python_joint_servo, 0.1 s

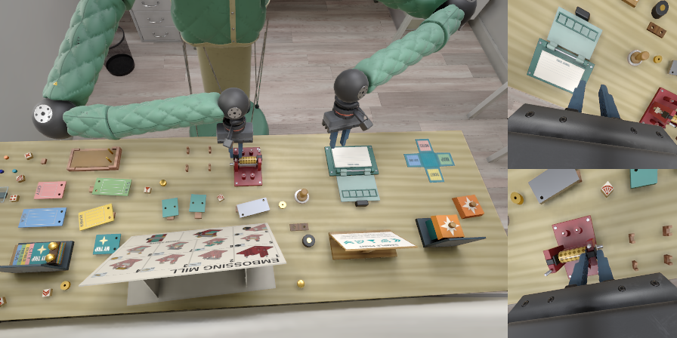R joints 67 27 -85 124 -125 97 93, 581 48 889, 25 0 -97, 0 -100 0, 18. L joints 51 76 -60 135 -119 85 70, 584 380 951, 30 8 -95, 21 -98 -1, 25. Torso joints 697. Base. Camera 1026 57 1722, -42 5 -91, 5 100 4
right.servo_j([1.166, 0.470, -1.489, 2.163, -2.189, 1.696, 1.625])
right.gripper.move(0.018)
left.servo_j([0.892, 1.321, -1.050, 2.355, -2.084, 1.480, 1.215])
left.gripper.move(0.025)
torso.move(0.697)
base.move(0.000, 0.000, 0.000)

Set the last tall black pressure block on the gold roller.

right.servo_j([1.161, 0.471, -1.493, 2.161, -2.196, 1.692, 1.624])
right.gripper.move(0.008)
